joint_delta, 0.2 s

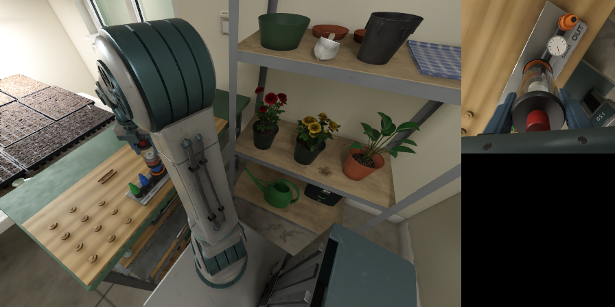R joints 29 7 16 114 -3 60 -141, 448 -98 1006, -1 -1 -100, -77 -63 1, 54. Torso joints 449. Base. Camera -32 85 1458, 37 -55 -75, -83 -56 0

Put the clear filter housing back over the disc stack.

R497515499522494464506490 B500500500
